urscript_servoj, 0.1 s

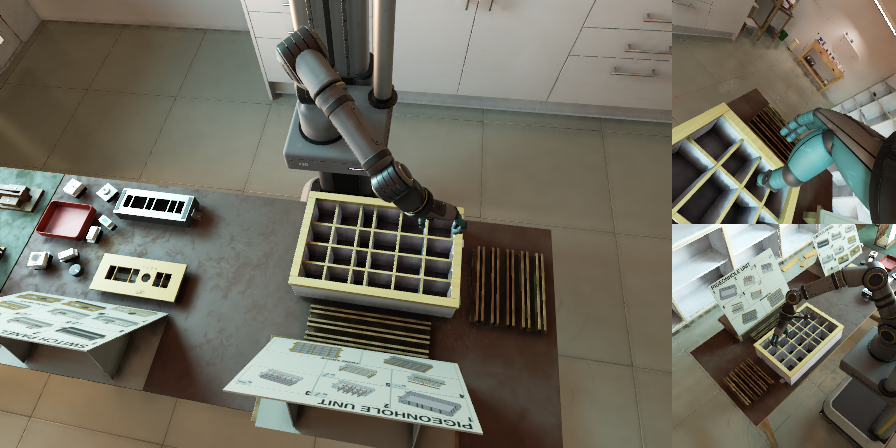R joints 0 28 41 93 20 45 -70, 406 339 199, 1 3 -100, -3 100 3, 59, tips 13 4 104, 18 75 105, 3 75 105. Torso joints 543. Base. Camera 877 252 1079, -45 -15 -88, -17 98 -8
servoj([0.0003, 0.4841, 0.7165, 1.6239, 0.3500, 0.7771, -1.2194])
rq_move(69)
set_thumb([0.013, 0.004, 0.104])
set_index([0.018, 0.075, 0.105])
set_middle([0.003, 0.075, 0.105])
set_torso([0.543])
set_base([0.000, 0.000, 0.0000])

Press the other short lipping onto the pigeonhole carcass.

servoj([0.1461, 0.3095, 0.7559, 1.6734, 0.4354, 0.9374, -1.2647])
rq_move(66)
set_thumb([0.013, 0.003, 0.104])
